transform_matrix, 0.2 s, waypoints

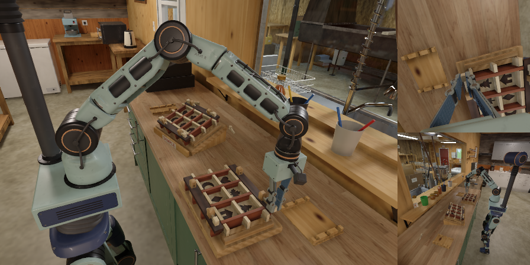R 520 -290 102, 0 0 -100, -100 1 0, 13. Base. Camera 78 -686 650, 37 79 -49, 91 -41 2
matrix: -0.013 -1.000 0.001 0.520 -1.000 0.013 0.004 -0.290 -0.004 -0.001 -1.000 0.102; gripper: 0.013
base: 0.000 0.000 0.000

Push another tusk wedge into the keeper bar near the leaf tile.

matrix: -0.014 -1.000 0.000 0.521 -1.000 0.014 0.005 -0.277 -0.005 0.000 -1.000 0.101; gripper: 0.006
